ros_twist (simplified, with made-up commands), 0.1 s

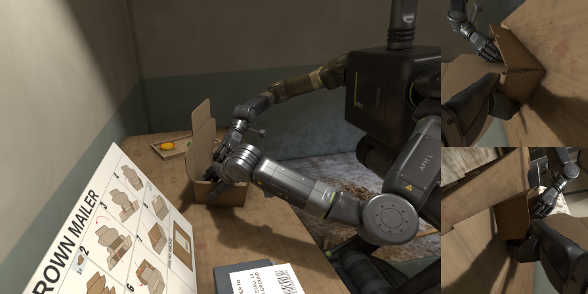R 523 -148 820, 59 2 -81, 4 100 5, 0, tips 19 45 122, 20 57 126, 5 53 125, -12 49 122, -26 49 108. L 582 63 833, 64 -16 -75, 28 96 3, 19, tips 16 -37 122, 20 -73 125, 3 -70 124, -13 -66 121, -28 -69 109. Base. Camera 595 757 1277, -7 -92 -39, -99 10 -6

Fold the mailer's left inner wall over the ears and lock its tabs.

right_twist: {linear: {x: 0.000, y: 0.000, z: 0.000}, angular: {x: 0.00, y: 0.00, z: 0.00}}
right_gripper: {position: 0.000}
right_thumb: {thumb_x: 0.000, thumb_y: 0.000, thumb_z: 0.000}
right_index: {index_x: 0.000, index_y: 0.000, index_z: 0.000}
right_middle: {middle_x: 0.000, middle_y: 0.000, middle_z: 0.000}
right_ring: {ring_x: 0.000, ring_y: 0.000, ring_z: 0.000}
right_little: {little_x: 0.000, little_y: 0.000, little_z: 0.000}
left_twist: {linear: {x: -0.010, y: -0.011, z: 0.034}, angular: {x: 0.22, y: 0.37, z: 0.03}}
left_gripper: {position: 0.004}
left_thumb: {thumb_x: 0.000, thumb_y: 0.000, thumb_z: 0.000}
left_index: {index_x: 0.000, index_y: 0.000, index_z: 0.000}
left_middle: {middle_x: 0.000, middle_y: 0.000, middle_z: 0.000}
left_ring: {ring_x: 0.000, ring_y: 0.000, ring_z: 0.000}
left_little: {little_x: 0.000, little_y: 0.000, little_z: 0.000}
cmd_vel: {linear: {x: 0.000, y: 0.000}, angular: {z: 0.00}}
